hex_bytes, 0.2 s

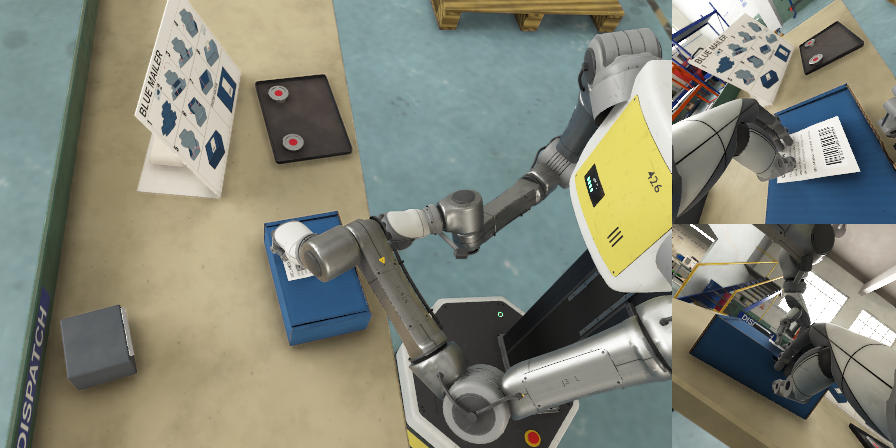R 188 1076 614, -63 76 -18, -73 -65 -19, 14, tips 16 35 134, 26 65 135, 6 66 135, -11 43 71. L 36 1045 576, -1 100 1, 58 1 -82, 17, tips 16 -34 134, 26 -68 135, 7 -68 135, -11 -43 71. Base. Camera 1141, 10 84 54, 99 -11 0

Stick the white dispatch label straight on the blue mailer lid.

7FD82787A800800800DD5800800800800800800800800800800800800800800800800800800C2B80080080080080080080D7F6804800800800800800800
